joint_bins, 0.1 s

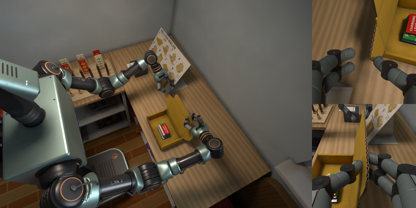R joints 46 5 57 67 -95 5, 649 -72 248, 5 89 -45, 99 0 11, 0, tips 0 -8 145, 12 9 147, -12 4 145. L joints 35 8 84 40 -97 21, 641 164 209, 30 -54 -79, -95 -26 -18, 26, tips 0 22 146, 12 -21 146, -12 -21 146. Torso joints 767. Base. Camera 290 -351 1082, 23 45 -86, 91 -40 4

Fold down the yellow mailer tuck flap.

116 129 148 129 135 116 0 128 128 128 128 128 128 128 127 128 128 128 128 128 128 128 53 128 128 128 128 128 128 128 128 128 128 128 128 128
